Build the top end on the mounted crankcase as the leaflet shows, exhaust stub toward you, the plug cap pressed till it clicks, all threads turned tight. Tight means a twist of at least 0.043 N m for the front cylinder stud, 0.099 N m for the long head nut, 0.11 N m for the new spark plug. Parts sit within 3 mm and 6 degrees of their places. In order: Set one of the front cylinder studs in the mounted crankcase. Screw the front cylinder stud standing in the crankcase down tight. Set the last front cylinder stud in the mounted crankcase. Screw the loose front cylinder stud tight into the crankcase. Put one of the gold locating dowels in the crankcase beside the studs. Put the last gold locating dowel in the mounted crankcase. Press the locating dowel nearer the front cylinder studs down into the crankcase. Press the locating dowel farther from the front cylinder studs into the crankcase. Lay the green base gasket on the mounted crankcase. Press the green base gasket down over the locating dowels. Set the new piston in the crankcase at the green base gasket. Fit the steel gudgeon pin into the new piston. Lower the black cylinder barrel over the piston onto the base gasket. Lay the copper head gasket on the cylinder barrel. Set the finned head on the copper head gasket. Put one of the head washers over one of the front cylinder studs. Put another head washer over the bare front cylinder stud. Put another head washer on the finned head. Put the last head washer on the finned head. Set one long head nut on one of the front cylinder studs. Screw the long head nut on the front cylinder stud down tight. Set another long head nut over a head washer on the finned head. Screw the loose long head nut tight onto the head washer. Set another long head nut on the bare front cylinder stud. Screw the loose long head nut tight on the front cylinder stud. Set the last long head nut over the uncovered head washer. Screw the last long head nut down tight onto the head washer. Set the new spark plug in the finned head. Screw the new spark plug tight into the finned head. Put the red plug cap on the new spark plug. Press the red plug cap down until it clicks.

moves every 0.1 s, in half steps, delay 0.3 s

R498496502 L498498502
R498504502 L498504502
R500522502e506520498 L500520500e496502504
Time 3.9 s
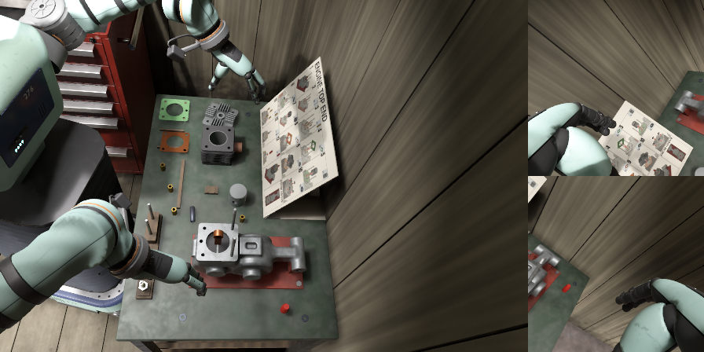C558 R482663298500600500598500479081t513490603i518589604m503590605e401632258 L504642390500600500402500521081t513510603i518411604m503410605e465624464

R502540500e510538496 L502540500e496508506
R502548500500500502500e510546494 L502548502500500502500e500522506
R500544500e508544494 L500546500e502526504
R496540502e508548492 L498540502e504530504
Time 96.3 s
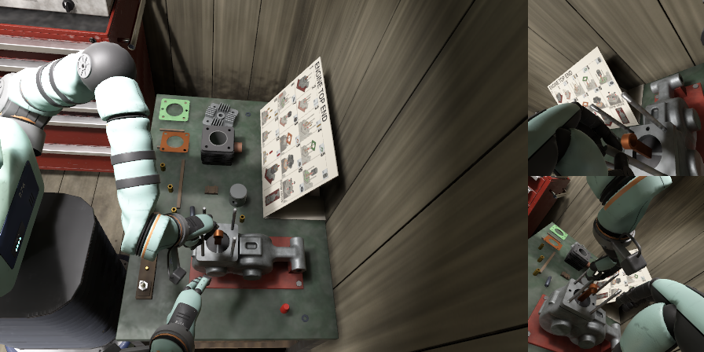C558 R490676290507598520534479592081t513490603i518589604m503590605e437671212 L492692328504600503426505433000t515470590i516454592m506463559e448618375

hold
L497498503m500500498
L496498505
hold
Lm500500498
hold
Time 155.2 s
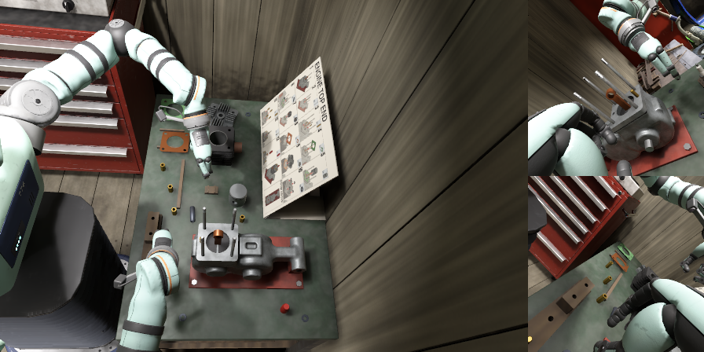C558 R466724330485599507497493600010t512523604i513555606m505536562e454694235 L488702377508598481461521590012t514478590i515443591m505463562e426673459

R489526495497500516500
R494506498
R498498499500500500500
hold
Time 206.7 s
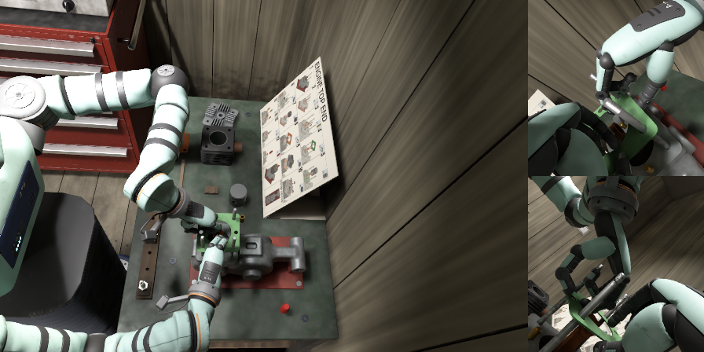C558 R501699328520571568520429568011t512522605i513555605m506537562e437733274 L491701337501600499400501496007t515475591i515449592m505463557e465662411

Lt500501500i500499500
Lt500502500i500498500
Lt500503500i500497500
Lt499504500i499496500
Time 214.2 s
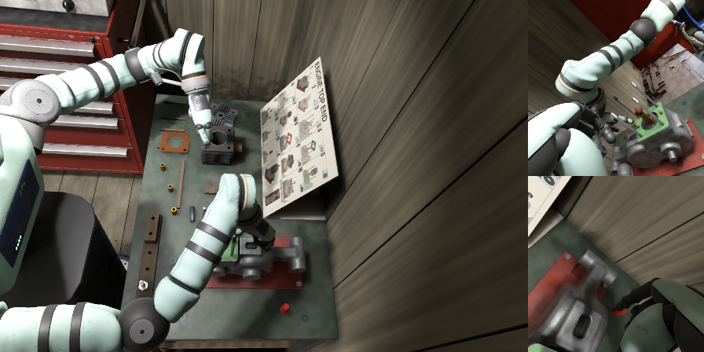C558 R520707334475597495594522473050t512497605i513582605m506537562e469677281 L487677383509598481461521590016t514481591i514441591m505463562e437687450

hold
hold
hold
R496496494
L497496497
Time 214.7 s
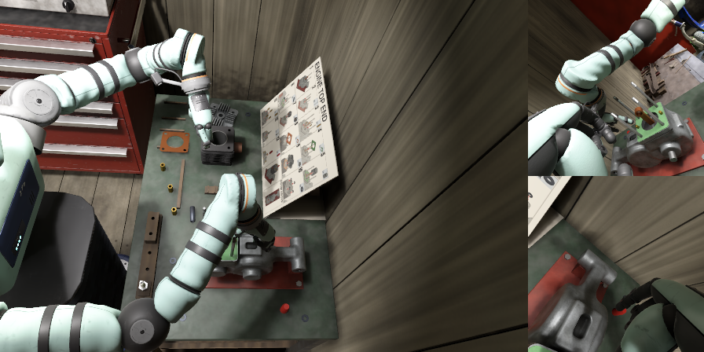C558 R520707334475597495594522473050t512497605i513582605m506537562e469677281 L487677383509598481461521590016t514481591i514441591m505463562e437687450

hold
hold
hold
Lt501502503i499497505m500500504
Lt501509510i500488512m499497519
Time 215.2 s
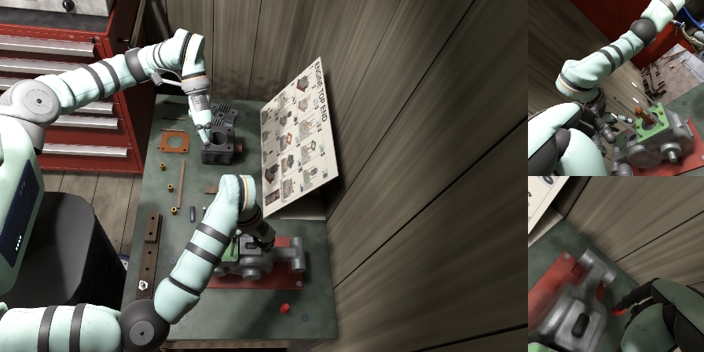C558 R520707334475597495594522473050t512497605i513582605m506537562e469677281 L487677382509598481461521590016t514481591i514441591m505463562e437687450

Lt501521513i502477513m498479536
Lt500525509i503477508m499459537
Lt499521504i502483502m499451525
Lt498511500i503492499m500467509
Lt498506499m500481501
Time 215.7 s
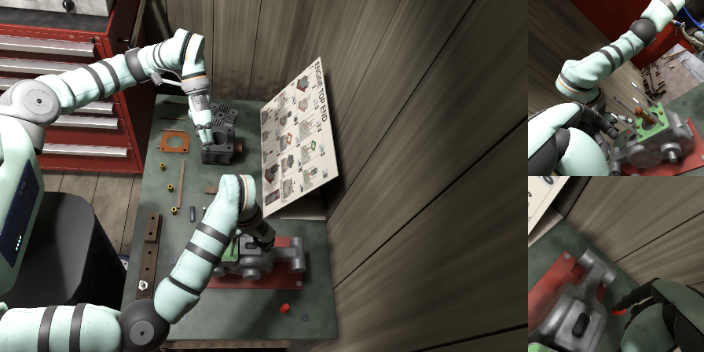C558 R520707334475597495594522473050t512497605i513582605m506537562e469677281 L487677382509598481461521590052t515498604i515419605m504448596e437687450

hold
R496492498 L501502498502498501500t500497501i500502501m500503500
R496468498501496498500 L510522498504492502500t500495501i500504500m500504500
R496436498499490497500 L520546500503484503500i500503500m500505500
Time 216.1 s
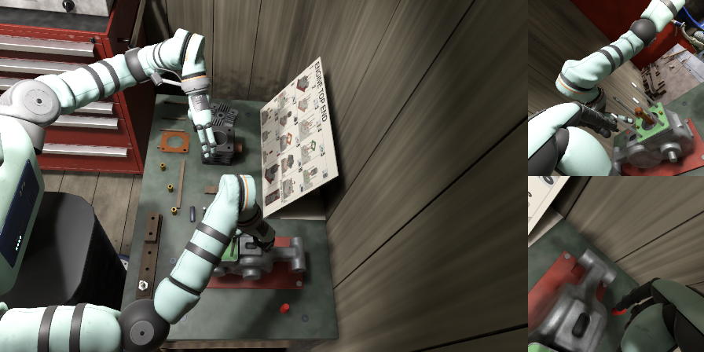C558 R520707334475597495594522473050t512497605i513582605m506537562e469677281 L487677382509598481461521590081t512510603i518414605m504412605e437687450

R496408498500486496500e504458506 L530570500507474505500t500495501i500503500m500503500
R492392492501482494500e503452499 L539584501508468506500t500495501i500500501m500502500
R480394472502470490500e501460461 L543592501508466508500t500498500i500501500
R463408449505456489500e499468421 L543594501508464508500t500497501i500502500
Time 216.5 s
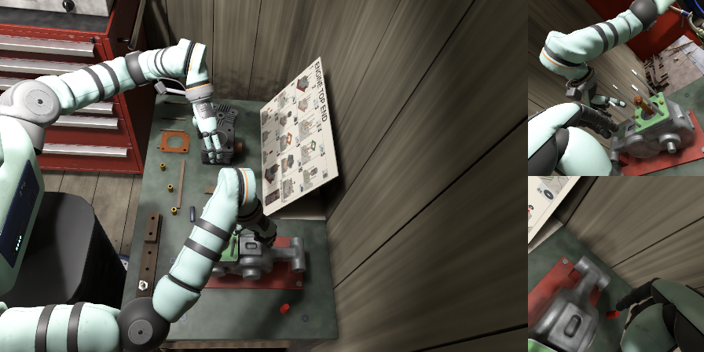C558 R520695334478597493596520479050t512497605i513582605m506537562e470671281 L492687383508599485450517585075t513505605i518418606m504417605e436691449

R446444424506446487500e493506386 L544596499510464507500t500493501i500505500m500502500
R435476409509440484500e482552377 L544594499510464507500t500488501i500507501m500504500
R435494409511436485500e471582390 L545594502508466506500
R439498415512434488500e463590410 L542590503508468506500t500506499i500497499m500499500
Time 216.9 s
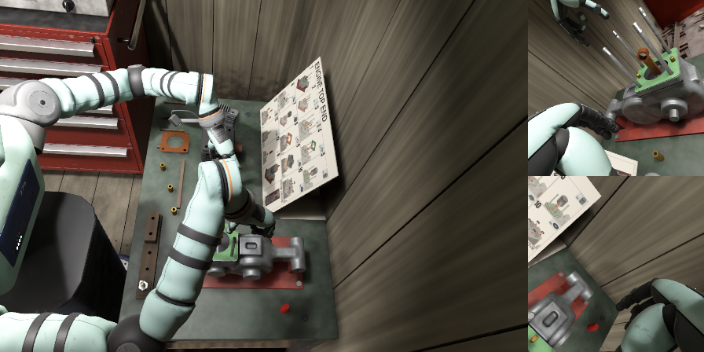C558 R514677324489599491599511510050t512497605i513582605m506537562e470665264 L502708384504600492429509569069t513501606i518420606m504418605e436702445

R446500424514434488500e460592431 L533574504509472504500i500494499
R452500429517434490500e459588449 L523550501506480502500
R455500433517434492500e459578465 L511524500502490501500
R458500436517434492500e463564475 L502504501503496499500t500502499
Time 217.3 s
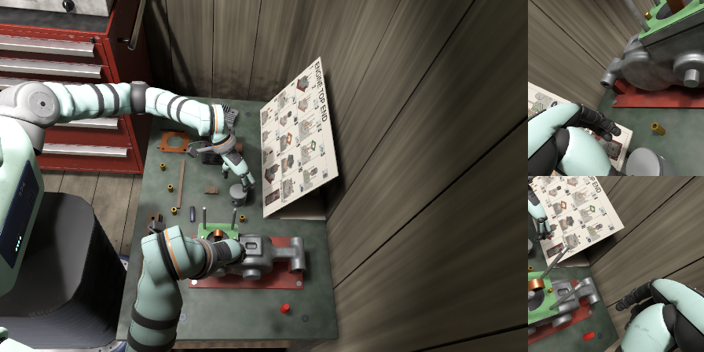C558 R501676306504600499583497556050t512497605i513582605m506537562e462683243 L511727385500600499414501551065t513498606i518421606m504420605e436710439

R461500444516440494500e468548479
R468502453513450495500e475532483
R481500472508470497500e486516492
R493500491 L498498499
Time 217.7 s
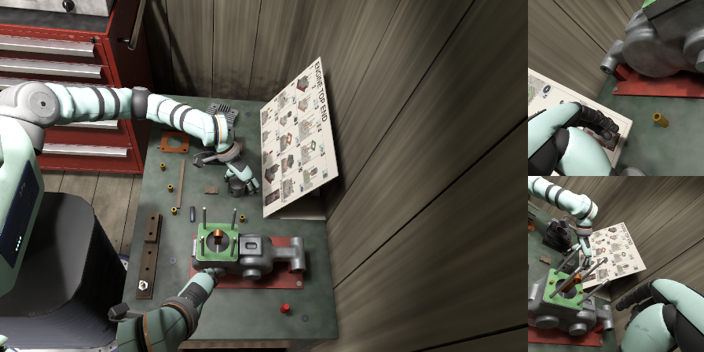C558 R492676293508598515546483587050t512497605i513582605m506537562e454698236 L513731385500600500412500547071t513503605i518419606m504419605e436711437

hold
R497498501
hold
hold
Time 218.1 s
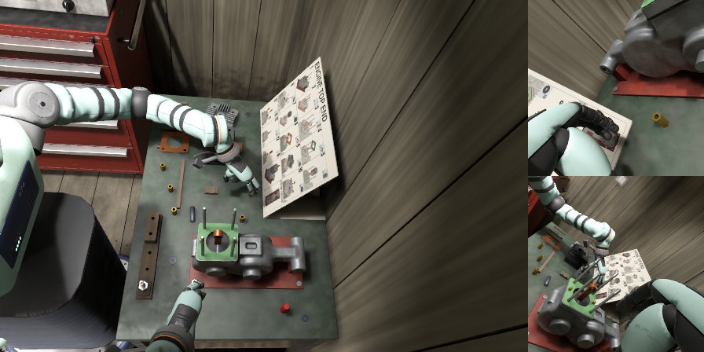C558 R490676289508598520534479592050t512497605i513582605m506537562e451700235 L513731385500600500412500547072t512503604i518419606m504419605e436711437

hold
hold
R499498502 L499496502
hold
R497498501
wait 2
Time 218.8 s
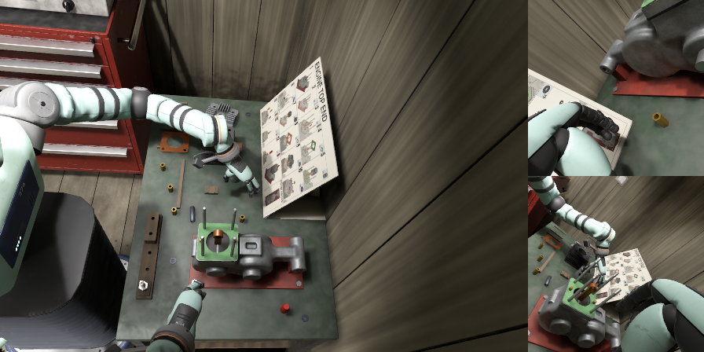C558 R490677290507598520534479592050t512497605i513582605m506537562e452700235 L513731385500600500412500547072t512503604i518419606m504419605e436711437

L493498525
L490498552
L489496571e469498530
L488496582500498500500e466496533
L489496571e470494529
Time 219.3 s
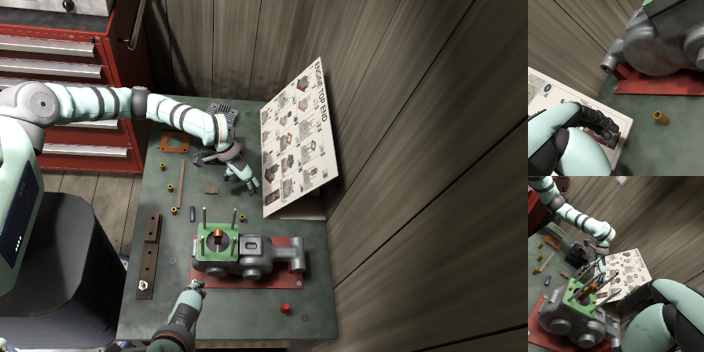C558 R491677290507598520534479592050t512497605i513582605m506537562e452700235 L512731389500600500412500547072t512503604i518419606m504419605e434710440

L490496552500498500500
L494498528
L497498507
hold
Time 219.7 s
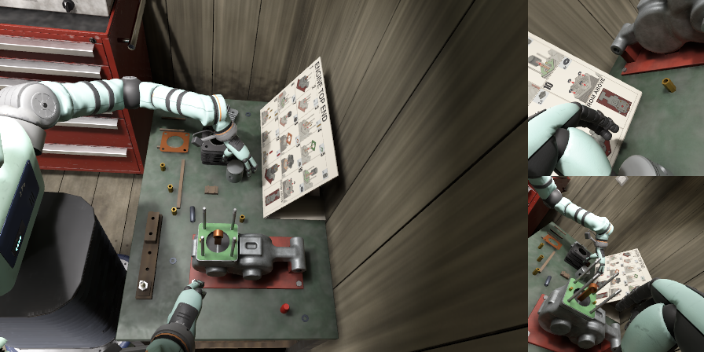C558 R490677290507598520534479592050t512497605i513582605m506537562e452700235 L510731405500600500411500546072t512503604i518419606m504419605e427709447

hold
hold
L497518497500494500500
L496538494500488500500
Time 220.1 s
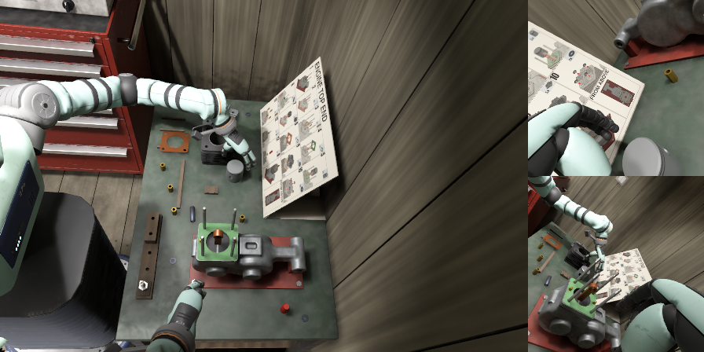C558 R490677290507598520534479592050t512497605i513582605m506537562e452700235 L510731407500600500411500546072t512503604i518419606m504419605e426709447

L496536494500490500500
L497526497
L496514498500498500500
hold
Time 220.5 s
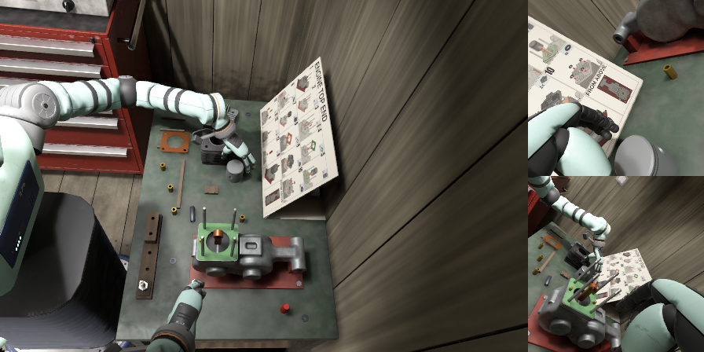C558 R490677290507598520534479592050t512497605i513582605m506537562e452700235 L510737406500600500409500541072t512503604i518419606m504419605e425713446

hold
L498496499t500497500i500501500m500503500
Lt500494500i500503500m500505500
Li500503500
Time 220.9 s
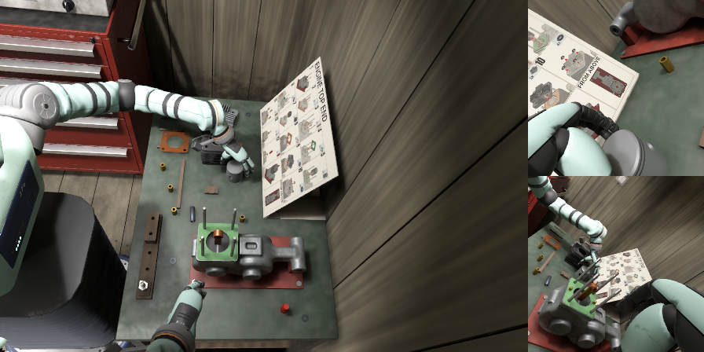C558 R490677290507598520534479592050t512497605i513582605m506537562e452700235 L509740406500600500408500539071t513503604i518419606m504419605e424714445

Lt500495500i500503500m500505500
Lt500495500i500503500m500505500
Lt500495500i500503500m500505500
Lt500495500i500503500m500505500
Lt500495500i500503500m500505500
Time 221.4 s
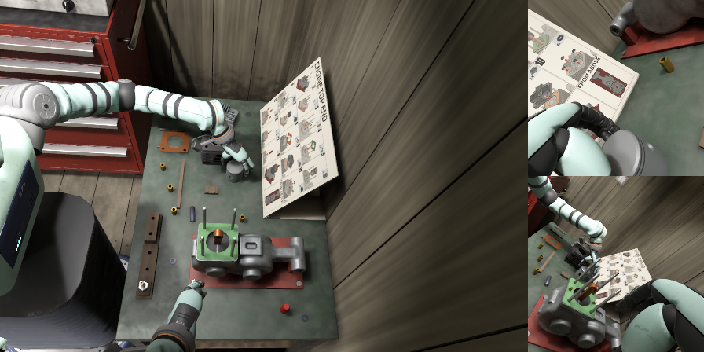C558 R490677290507598520534479592050t512497605i513582605m506537562e452700235 L509740406500600500408500539060t513496604i518423606m504425605e424714445

Lt500495500i500503500m500505500
Lt500501500i500503500m500505500
Lt500501500i500503500m500501500
Li500503500
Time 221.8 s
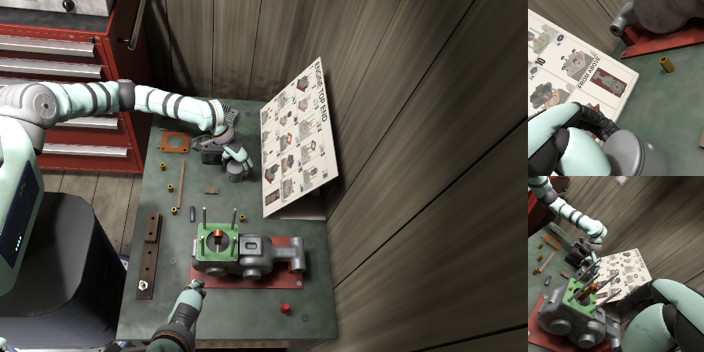C558 R490677290507598520534479592050t512497605i513582605m506537562e452700235 L509740406500600500408500539050t513491604i517427606m504431606e424714445

Li500504500m500499500
hold
Li500504500
Lt500496500i500501499m500502499
Lt501487499i500506499m500505499
Lt501479498i500511499m500507499
Lt501479497i500513499m500507499
Lt501479496i500515498m500509498
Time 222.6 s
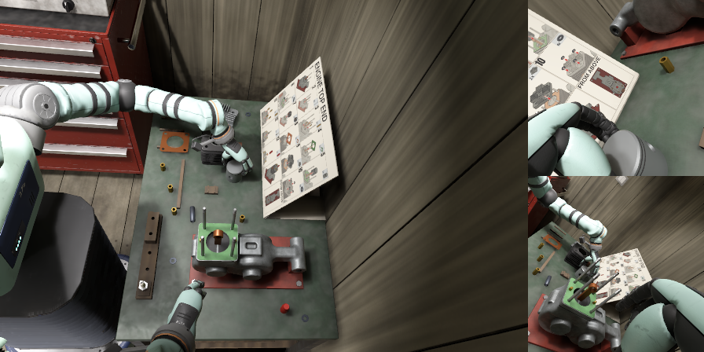C558 R490677290507598520534479592050t512497605i513582605m506537562e452700235 L509740406500600500408500539048t513492604i518431605m504432605e424714445

hold
hold
L498472495t501479497i499514498
L497446486500498500500
L494424465500494500500
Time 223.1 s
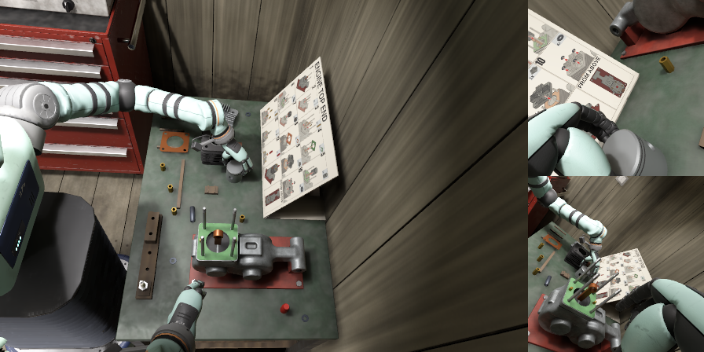C558 R490677290507598520534479592050t512497605i513582605m506537562e452700235 L509740406500600500408500539045t513490604i518432605m503433605e424714445

L490410441500492500500e543468490
L489404430500492500500
L488406427500490500500
L488406427500490500500
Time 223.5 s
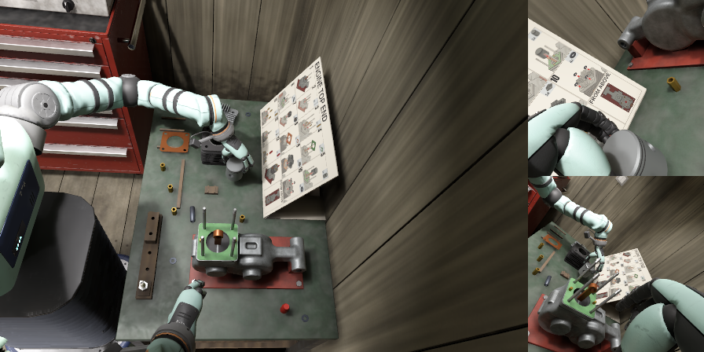C558 R490677290507598520534479592050t512497605i513582605m506537562e452700235 L509725398500600500407500536045t512491605i518432605m503433605e430707446

L490406428500490500500
L489406430498490499500
L487404429498492499500e560432458
L488404427500492500500e558426451
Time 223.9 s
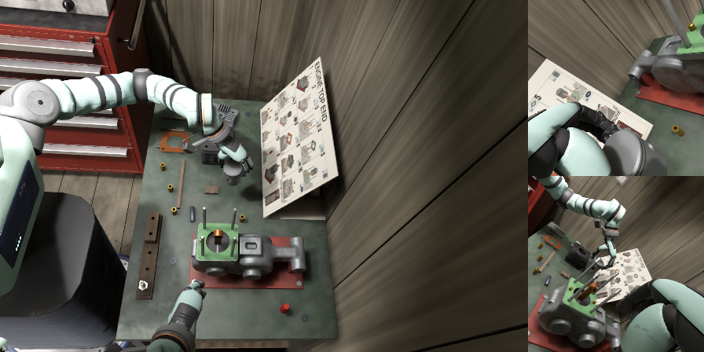C558 R490677290507598520534479592050t512497605i513582605m506537562e452700235 L507705382500600501404500529045t512490605i518432605m503433605e443695441

L488406427500490500500e552418446
L487406429498490499500
L487404429498490499500
L487404429498490499500
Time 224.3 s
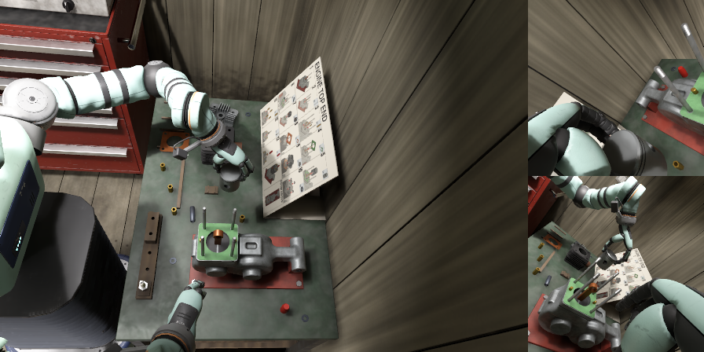C558 R491677290507598520534479592050t512497605i513582605m506537562e452700235 L505685367500600501402500522045t512491605i518432605m503433605e456677431

L487406429498490499500
L487410425500490500500e515416419
L487424425500488500500e510430417
L488488438498486499500
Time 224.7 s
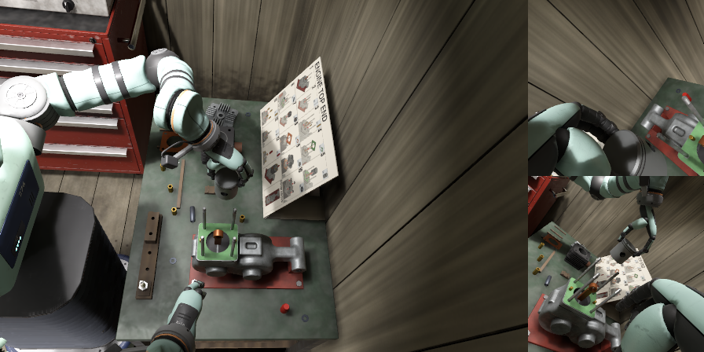C558 R490677290507598520534479592050t512497605i513582605m506537562e451700235 L502666351500600500401500514045t512490605i518432605m503433605e461655418

L490556457498484499500
L495596481498486499500
L498606499498490499500e514568504
L498592504498494499500e510570507
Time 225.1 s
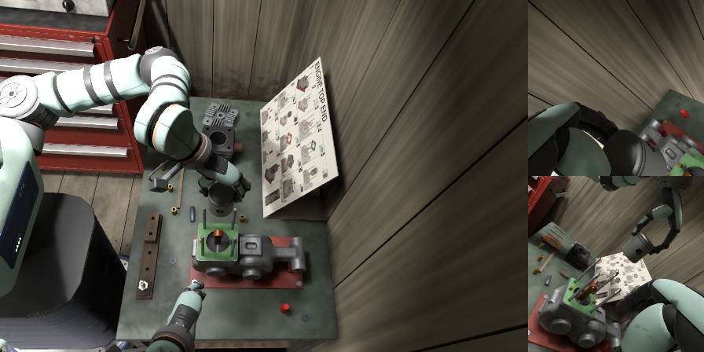C558 R490677289507598520534479592050t512497605i513582605m506537562e452700235 L500663337499600501400499503045t512490605i518432605m503433605e463647405

L495570502500496500500e507556505
L495538502e504532502
hold
hold
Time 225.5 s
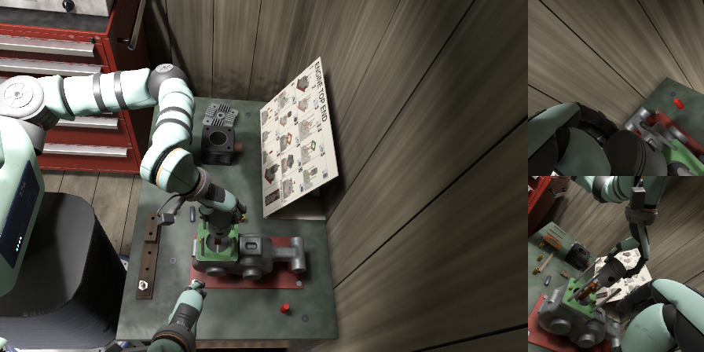C558 R491677290507598520534479592050t512497605i513582605m506537562e452700235 L501684336500600500400500497045t512490605i518432605m503433605e465660407

hold
hold
hold
hold
L497502503496500498500
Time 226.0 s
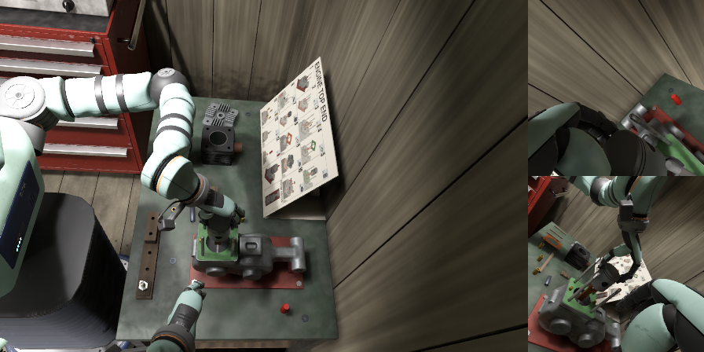C558 R490677290507598520534479592050t512497605i513582605m506537562e452700235 L501686336499600500400499497045t512490605i518432605m503433605e466661407

L497508503t502478496i499514498m501508499
L497504503
L497498503498500499500
hold
hold
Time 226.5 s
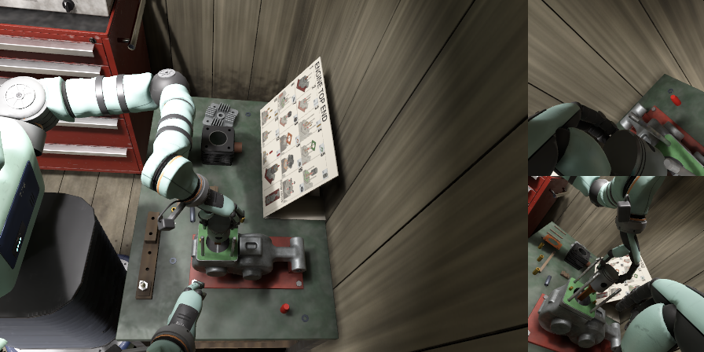C558 R490677290507598520534479592050t512497605i513582605m506537562e452700235 L501687336500600499400500497045t513490605i518432605m503433605e465663408

hold
hold
L497496503
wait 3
L497500501
L497504501
L497506503
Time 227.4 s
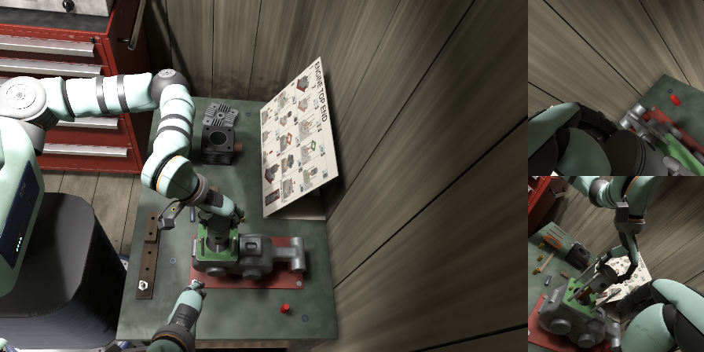C558 R490677290507598520534479592050t512497605i513582605m506537562e452700235 L500688337500600498400500497045t513490605i518432605m504433605e465663408

L495508502
L497508501
L497506501
L497506501
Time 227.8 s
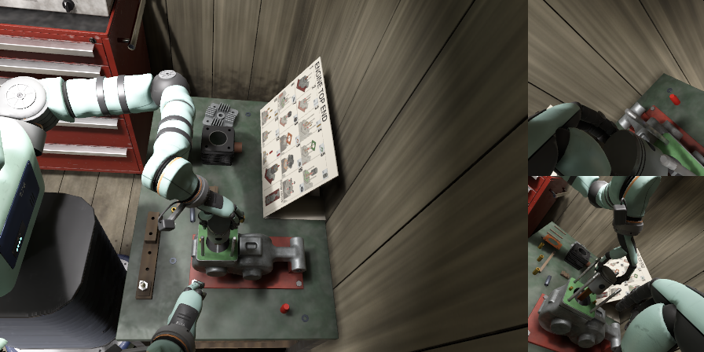C558 R490677290507598520534479592050t512497605i513582605m506537562e452700235 L500689337500600498400500497045t513490605i518432605m504433605e465665409

L497506501
L497506501
L497506503
L497506503
